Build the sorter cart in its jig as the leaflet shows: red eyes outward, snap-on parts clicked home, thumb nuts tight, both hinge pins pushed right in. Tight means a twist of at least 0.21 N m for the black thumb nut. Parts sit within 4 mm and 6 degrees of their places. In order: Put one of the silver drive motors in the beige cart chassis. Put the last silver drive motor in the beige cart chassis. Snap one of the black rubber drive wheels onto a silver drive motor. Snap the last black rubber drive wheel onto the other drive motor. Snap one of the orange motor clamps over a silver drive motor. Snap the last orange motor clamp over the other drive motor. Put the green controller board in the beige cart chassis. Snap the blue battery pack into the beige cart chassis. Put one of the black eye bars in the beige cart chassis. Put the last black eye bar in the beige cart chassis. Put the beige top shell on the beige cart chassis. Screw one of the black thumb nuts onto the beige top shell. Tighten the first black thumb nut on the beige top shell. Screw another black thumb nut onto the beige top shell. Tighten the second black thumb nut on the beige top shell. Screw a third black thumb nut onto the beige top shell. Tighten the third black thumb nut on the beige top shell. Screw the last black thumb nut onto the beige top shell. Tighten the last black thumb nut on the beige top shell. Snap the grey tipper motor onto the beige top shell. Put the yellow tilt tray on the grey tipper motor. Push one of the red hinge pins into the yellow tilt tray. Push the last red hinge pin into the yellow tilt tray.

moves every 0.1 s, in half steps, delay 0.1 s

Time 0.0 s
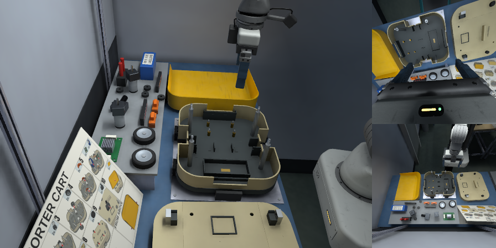C539 R539597422500600500486500401110e628521398

hold
R499486502
R495468504500500500460
R481462517504498500460
R464472535507494499460
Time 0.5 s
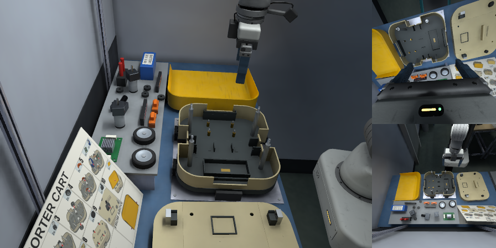C539 R539593423500600500487500401109e628521398

R445500554513490498460
R430528568523482497460
R424550574532474495463
R425558573538466494500
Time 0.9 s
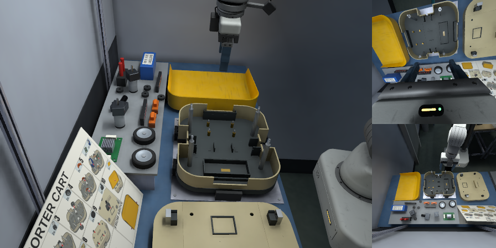C539 R527594434502599512497512401073e617523401

R432560569542460491500
R435558567545454489500
R437556563547450485500
R439556560546448482500
